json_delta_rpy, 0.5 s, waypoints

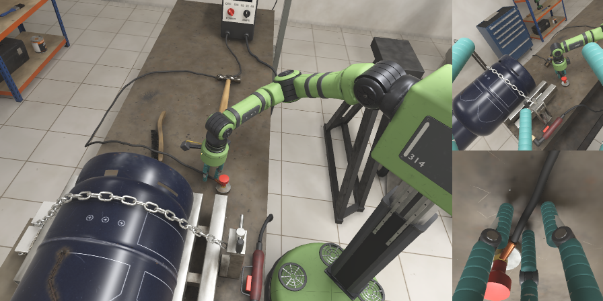R 366 -486 904, 7 -6 -100, -31 -95 4, 32. L 336 83 1503, 9 -99 -7, -99 -9 8, 102. Camera 776 39 1765, -45 -50 -74, -78 62 6

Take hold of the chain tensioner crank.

{"right": {"position": {"x": 11.0, "y": 45.3, "z": 109.4}, "rotation": {"roll": 0.9, "pitch": 0.2, "yaw": -0.9}}, "left": {"position": {"x": -0.1, "y": 0.1, "z": 0.0}}}
